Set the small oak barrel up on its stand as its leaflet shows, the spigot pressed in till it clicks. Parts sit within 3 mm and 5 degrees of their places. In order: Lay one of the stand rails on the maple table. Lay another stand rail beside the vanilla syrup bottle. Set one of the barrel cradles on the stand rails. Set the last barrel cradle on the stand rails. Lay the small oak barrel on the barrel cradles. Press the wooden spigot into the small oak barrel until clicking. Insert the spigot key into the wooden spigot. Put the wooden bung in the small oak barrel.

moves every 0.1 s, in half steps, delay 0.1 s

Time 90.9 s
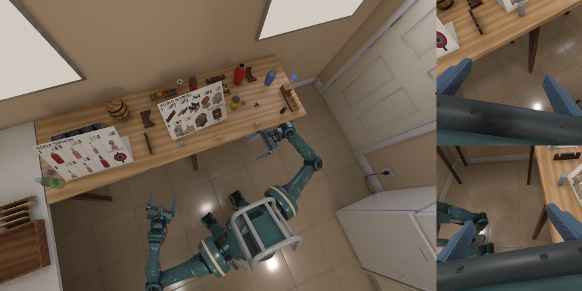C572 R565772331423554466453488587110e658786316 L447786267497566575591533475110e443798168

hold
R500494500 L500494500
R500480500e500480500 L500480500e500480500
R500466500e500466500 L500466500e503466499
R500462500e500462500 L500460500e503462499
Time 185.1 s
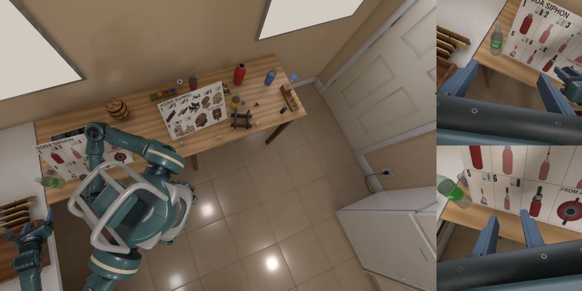C572 R345789293445566551568500573034e381722333 L320752243457564563582500557090e369730138

hold
hold
hold
hold
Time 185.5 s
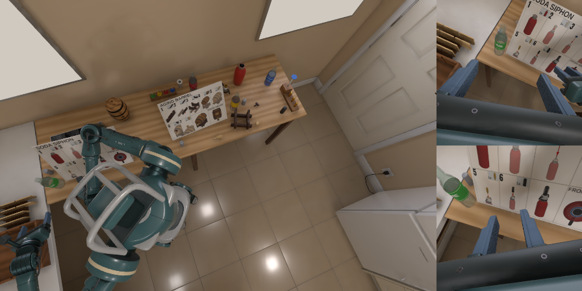C572 R345789293444566551568501574034e380722333 L320752242456564563582500557090e369730138

hold
hold
R504492524496508501522
R504482550488520501500
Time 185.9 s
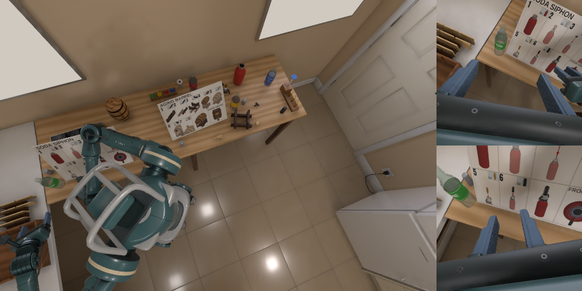C572 R345789293445566551568501573035e381722334 L320752242456564563582500557090e369730138

R507470579481530501500
R510460599478536500500
R511456608477540501500
R511456608477542501500e569476586
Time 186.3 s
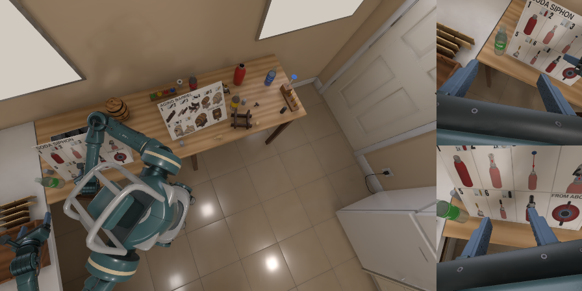C572 R346781311456573552583510555056e391718354 L320752242456564563582500557090e369730138

R510456606477542501500
R510456606477542501500
R510460609476542499500
R510462609476542499500
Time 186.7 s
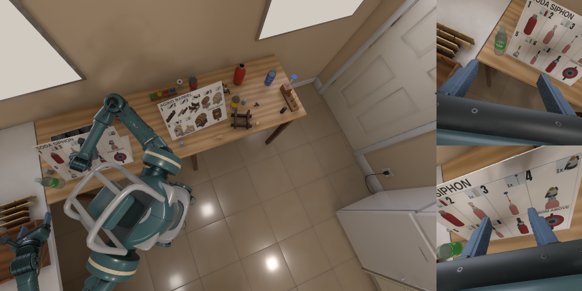C572 R348773331470581550594518528056e404715366 L320752242456564563582500557090e369730138

R510470609477542501500
R511476610475544502500
R511488610475544502500e559506531
R510498613474544500500e546508522
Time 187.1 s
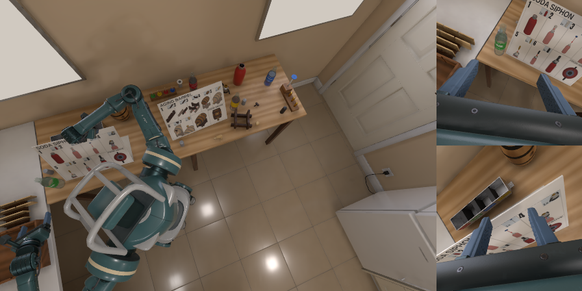C572 R351765358486591539597520488056e423717378 L320752242456564563582500557090e369730138

R509512612476544499500e535514517
R509526607477544501500
R509540604477542501500
R509552600477540501500
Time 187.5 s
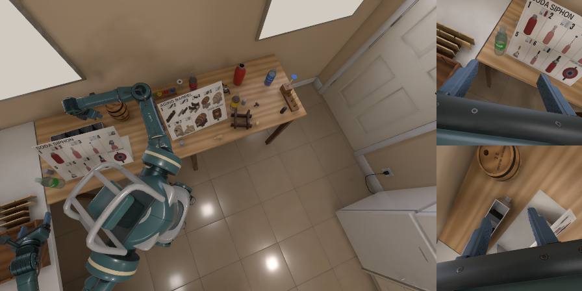C572 R352768379495597525589516457056e428719381 L320752242456564563582500557090e369730138

R507564594479538502500
R504572586482534502500
R504576574484530501500
R504574564487526502500
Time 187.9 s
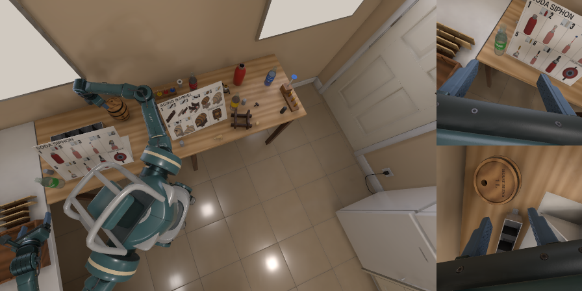C572 R354781400500600509573506432056e428726382 L320752242456564563582500557090e369730138

R502560547489520502500
R499538527494512502500
R498518511
hold
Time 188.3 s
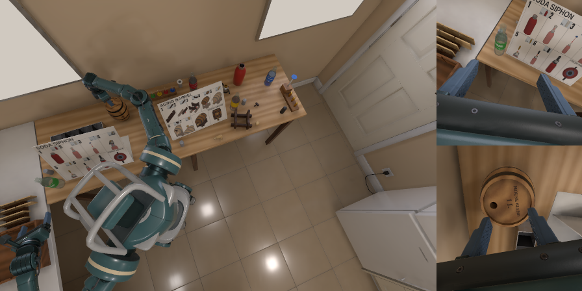C572 R354794411500600500561500421056e422732380 L320752242456564563582500557090e369730138

hold
hold
hold
hold
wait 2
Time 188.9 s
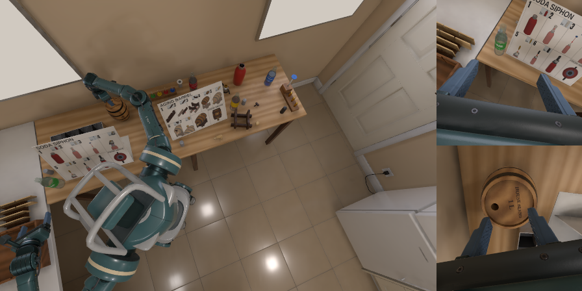C572 R354795411499600500561501421056e422733379 L320752242456564563582500557090e369730138

R499500498
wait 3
R501516502499506498500
R501530502499512498500
R501538502500514500500
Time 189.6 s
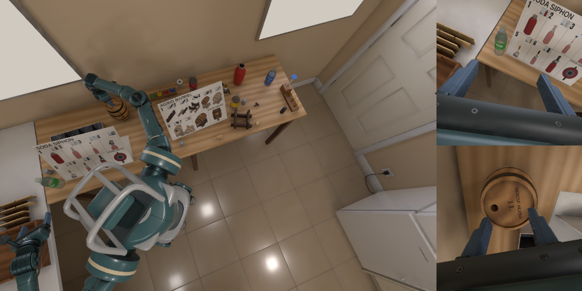C572 R354798411500600500557500418056e421734379 L320752242456564563582500557090e369730138

R503536501500512500500
R503528501
R500520500500502500500
R500516500
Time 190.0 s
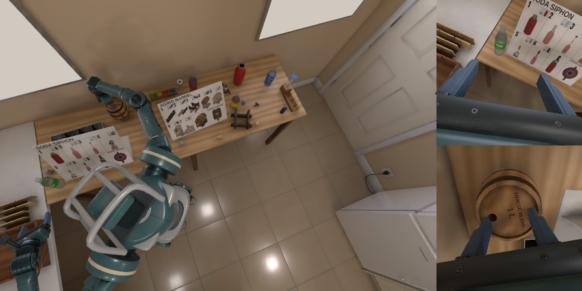C572 R354804412500600500553500415056e420737378 L320752242456564563582500557090e369730138

R500516500500500500518
R500512500
R500508500
hold
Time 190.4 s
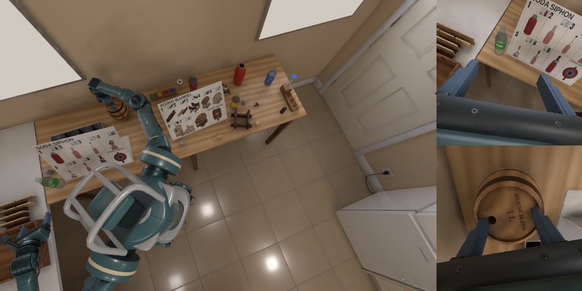C572 R354806412500600500553500415068e420738378 L320752242456564563582500557090e369730138

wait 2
R501504502
R501496502
R500482500
R500466500
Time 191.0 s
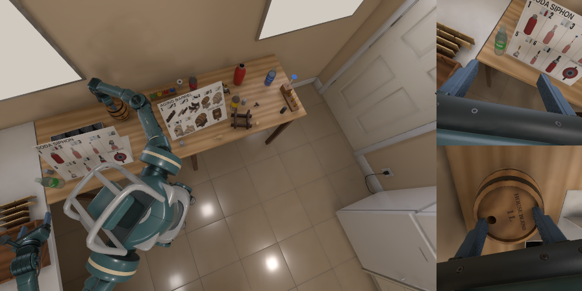C572 R354806412500600500553500415069e420738378 L320752242456564563582500557090e369730138

R499452498
R497448499
R474440508
R452428515
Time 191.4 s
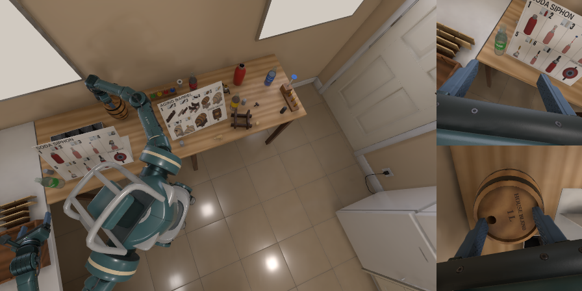C572 R354797412501600500553499415069e418733378 L320752242456564563582500557090e369730138

R446414505
R454398492
R468388478
R481386467
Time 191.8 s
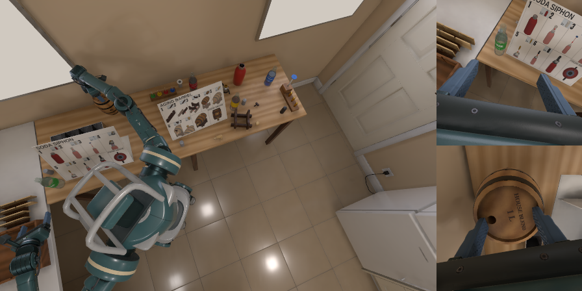C572 R344778412501600499553499415069e403725368 L320752242456565563582500557090e369730138

R494390458
R502394448501502502500
R511398445
R520402439
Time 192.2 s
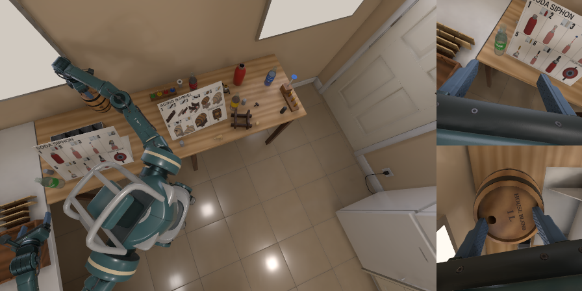C572 R343755402500600500552500415069e410714371 L320752242456564563582500557090e369730138

R528406433e542454516
R533412430e544456512
R541420427e547452510
R546430429e552448506
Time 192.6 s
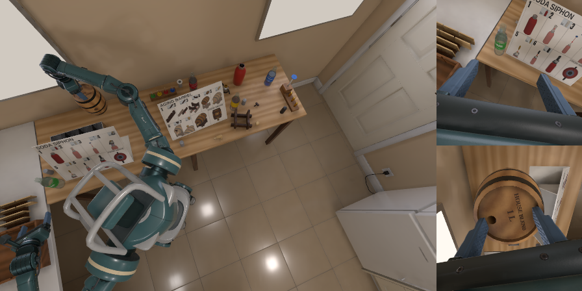C572 R349736388500600500552500415069e420705374 L320752242456564563582500557090e369730138

R542446441e547452502
R532466457e535464498
R516484477e518480498
R506492491
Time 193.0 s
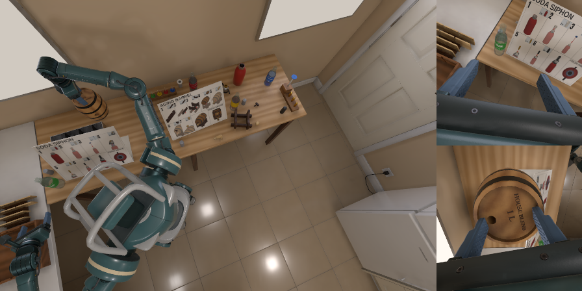C572 R358727377500600500553500415069e428697374 L320752242456564563582500557090e369730138

hold
hold
hold
B498498497
B493494488
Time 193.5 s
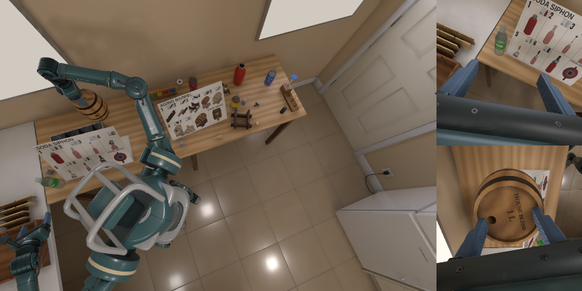C572 R358726377500600500553500415069e428697374 L320752242456564563582500557090e369730138

B487488476
B481483464
B475478453
B470474445
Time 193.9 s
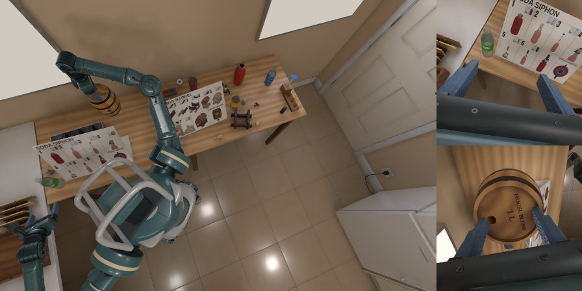C572 R376726386500600500545500411069e442697377 L327752256462564566587500550090e368730146

B466471438
B463469433
B461468429
B460467428
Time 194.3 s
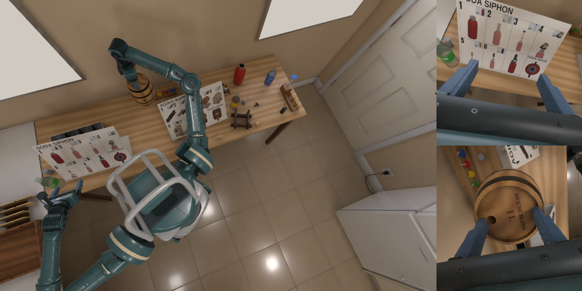C572 R423726403500600500527500404069e484697382 L350752285475565572595500532090e368730168

B460467429
B462469433
B465471436
B470475444
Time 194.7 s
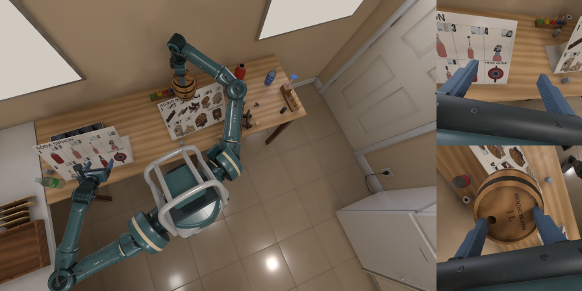C572 R484726411500600500504500400069e543697374 L384752313493565576600500509090e375730198

B475478453
R495496498 B480482463
B486487473
B492493485
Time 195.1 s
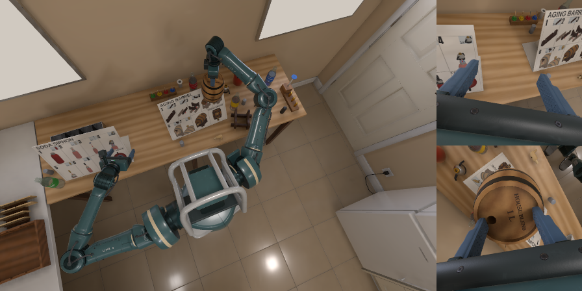C572 R514726409500600500492500400069e568697366 L404752324502565576600500497090e381730211

B498497493
B502494490
B504486479
B505478466
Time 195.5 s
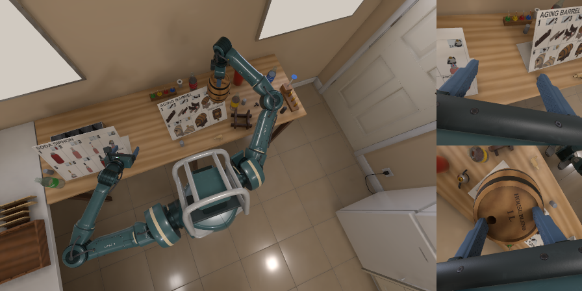C572 R521726410500600500488500401069e575697365 L408752329505564576600500493090e382730218

B505472457
B505469452
B506468451
B506469453
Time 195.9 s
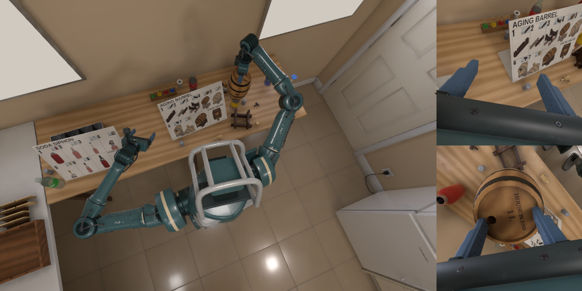C572 R553726417500600500474500403069e600697364 L430752352516564575598500480090e388730245

B505473458
B504478466
B503486477
B501494489
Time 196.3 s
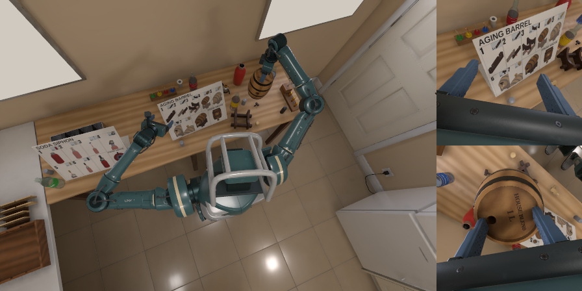C572 R577727418500600500465499406069e615697361 L447752366523565573595500470090e394730262

hold
B500500500
B501498498
B501497496
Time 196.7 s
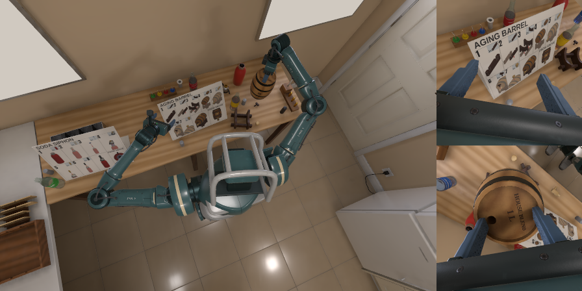C572 R578726418500600500464500407069e619697360 L448752367524564573595500469090e395730266

B501497495
B501496494
B501495493
B501495493
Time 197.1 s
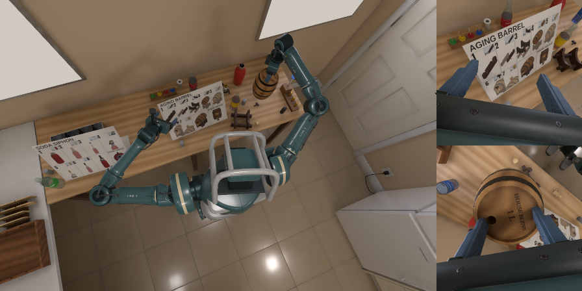C572 R583726418500600500462500407069e622697360 L452752370525564572594500467090e396730269

B501495492
B501494490
B501493489
B502493489
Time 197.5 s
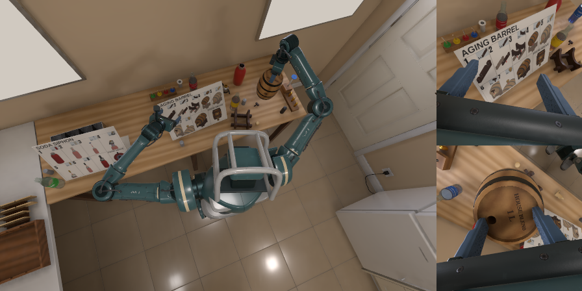C572 R589726417500600500459500409069e627697358 L457752373527564571593500464090e399730274

B502492488
B502492487
B502491486
B502491486
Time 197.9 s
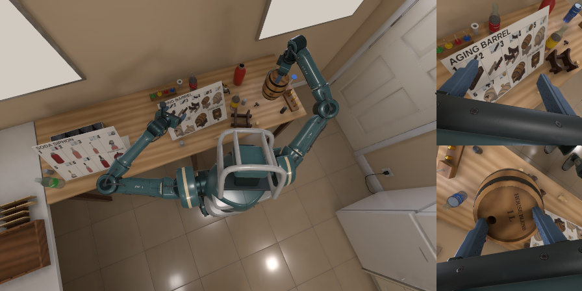C572 R597726417500600500456500410069e631697357 L463752377530564570592500461090e401730279

B502490485
B502490485
B502490484
B502490484
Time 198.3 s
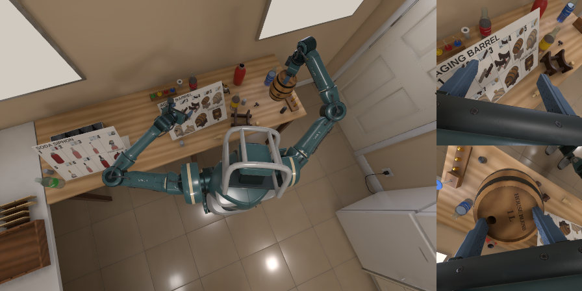C572 R607726416500600500452500412069e639697354 L472752382533564569590500457090e405730287

B502490484
B503490484
B503489483
B502489483
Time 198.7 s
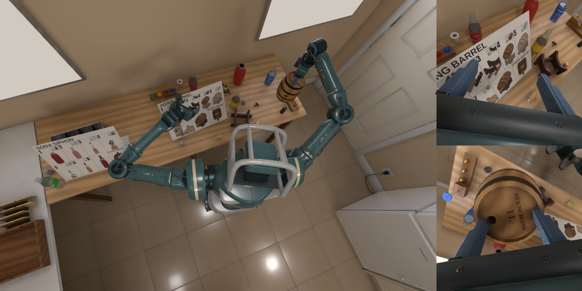C572 R618726414500600500448500415069e647697351 L481752387536564567588500453090e410730296

B502489484
B502490484
B502490483
B502490483
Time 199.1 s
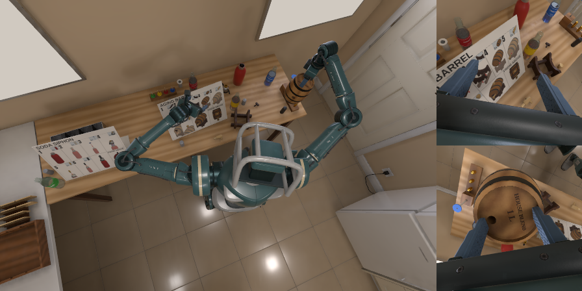C572 R630726412500600500444500417069e655697347 L491752392540564565586500448090e416730304

B503490484
B503490485
B502490485
B502490485
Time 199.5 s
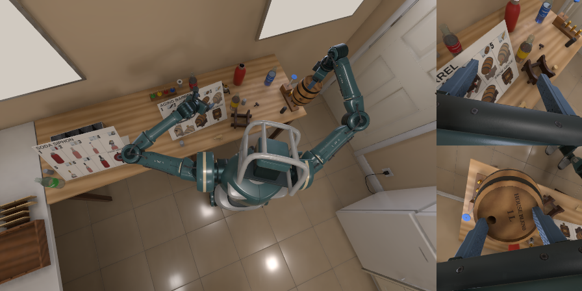C572 R642726409500600500439500420069e664697342 L502752396543565563583500444090e423730314

B502491486
B502492487
B502492488
B502492488
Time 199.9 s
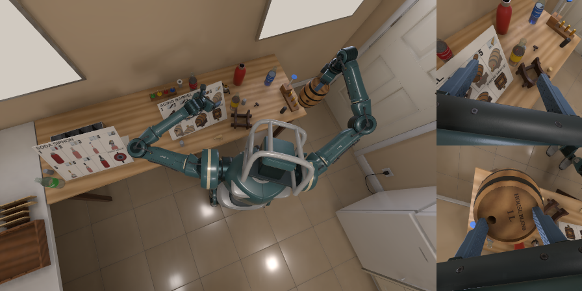C572 R650726406500600500436500423069e670697339 L511752399546564561580500440090e428730320

B501493489
B501494490
B501494491
B501495491
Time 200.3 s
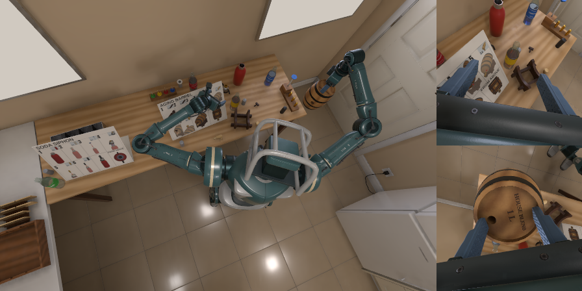C572 R657726404500600500434500425069e674697336 L517752401547564560579500438090e431730323

B501495492
B501496494
B501497495
B501497496
